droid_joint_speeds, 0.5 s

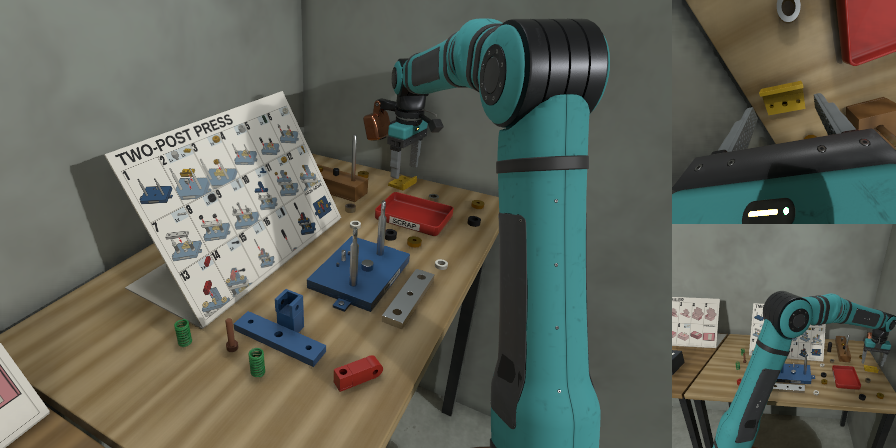R joints 69 20 89 0 72 -45, 339 -728 48, 0 0 -100, 41 91 0, 80. Camera 245 383 530, 20 -84 -51, -97 -24 1

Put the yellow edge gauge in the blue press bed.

[0.00, 0.03, 0.08, 0.00, -0.11, 0.04, 0.27]
